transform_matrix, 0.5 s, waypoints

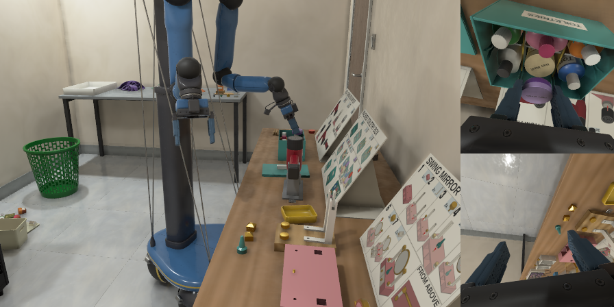R 325 -527 1011, 27 -34 -90, 76 65 -2, 94. L 418 187 884, 40 15 -91, -34 94 0, 46. Base. Camera 925 -1471 1336, -43 85 -31, 89 45 -1
right matrix: -0.596 0.756 0.270 0.325 0.676 0.654 -0.339 -0.527 -0.433 -0.019 -0.901 1.011; gripper: 0.094
left matrix: -0.851 -0.343 0.397 0.418 -0.309 0.939 0.150 0.187 -0.424 0.005 -0.905 0.884; gripper: 0.046
base: 0.000 0.000 0.000

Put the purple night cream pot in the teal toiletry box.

right matrix: -0.596 0.756 0.270 0.325 0.676 0.654 -0.339 -0.527 -0.433 -0.019 -0.901 1.012
left matrix: -0.855 -0.343 0.389 0.418 -0.309 0.939 0.150 0.187 -0.417 0.008 -0.909 0.839; gripper: 0.036
